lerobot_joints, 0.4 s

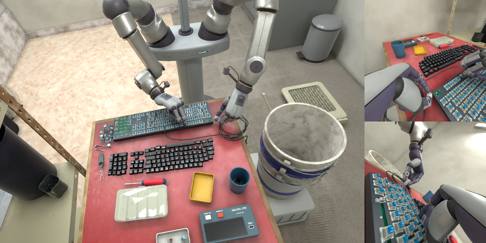R joints -4 54 117 -31 -51 -24, 622 -61 785, 52 26 -82, 53 65 54, 0, tips 24 49 88, 22 52 137, 6 36 98, -11 31 89. L joints 5 51 98 -116 -16 113, 620 91 794, -22 -49 -84, -97 18 15, 0, tips 16 -39 136, 24 -64 137, 6 -33 85, -11 -28 76. Camera 1211 -14 1546, -62 -5 -79, 6 99 -11
{"right_j1.pos": -4.2, "right_j2.pos": 53.9, "right_j3.pos": 116.7, "right_j4.pos": -30.6, "right_j5.pos": -51.1, "right_j6.pos": -24.3, "right_grip.pos": 0, "right_thumb_x.pos": 23.8, "right_thumb_y.pos": 48.9, "right_thumb_z.pos": 88.3, "right_index_x.pos": 22.4, "right_index_y.pos": 51.6, "right_index_z.pos": 136.9, "right_middle_x.pos": 5.5, "right_middle_y.pos": 35.9, "right_middle_z.pos": 98.5, "right_ring_x.pos": -10.9, "right_ring_y.pos": 30.9, "right_ring_z.pos": 88.6, "left_j1.pos": 4.9, "left_j2.pos": 50.8, "left_j3.pos": 98.4, "left_j4.pos": -116.5, "left_j5.pos": -15.7, "left_j6.pos": 113.0, "left_grip.pos": 0, "left_thumb_x.pos": 16.4, "left_thumb_y.pos": -38.7, "left_thumb_z.pos": 135.5, "left_index_x.pos": 23.6, "left_index_y.pos": -63.9, "left_index_z.pos": 137.0, "left_middle_x.pos": 5.5, "left_middle_y.pos": -32.6, "left_middle_z.pos": 85.1, "left_ring_x.pos": -10.9, "left_ring_y.pos": -28.2, "left_ring_z.pos": 76.2}

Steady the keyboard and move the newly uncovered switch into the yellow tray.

{"right_j1.pos": -4.5, "right_j2.pos": 53.5, "right_j3.pos": 116.9, "right_j4.pos": -29.9, "right_j5.pos": -49.4, "right_j6.pos": -24.5, "right_grip.pos": 0, "right_thumb_x.pos": 23.5, "right_thumb_y.pos": 48.7, "right_thumb_z.pos": 88.4, "right_index_x.pos": 21.4, "right_index_y.pos": 43.6, "right_index_z.pos": 133.9, "right_middle_x.pos": 5.5, "right_middle_y.pos": 35.9, "right_middle_z.pos": 98.3, "right_ring_x.pos": -11.0, "right_ring_y.pos": 30.9, "right_ring_z.pos": 88.4, "left_j1.pos": 4.8, "left_j2.pos": 51.2, "left_j3.pos": 96.7, "left_j4.pos": -117.1, "left_j5.pos": -16.1, "left_j6.pos": 111.7, "left_grip.pos": 0, "left_thumb_x.pos": 16.3, "left_thumb_y.pos": -39.5, "left_thumb_z.pos": 135.3, "left_index_x.pos": 23.6, "left_index_y.pos": -62.8, "left_index_z.pos": 136.6, "left_middle_x.pos": 5.5, "left_middle_y.pos": -32.7, "left_middle_z.pos": 86.2, "left_ring_x.pos": -11.0, "left_ring_y.pos": -28.2, "left_ring_z.pos": 76.4}
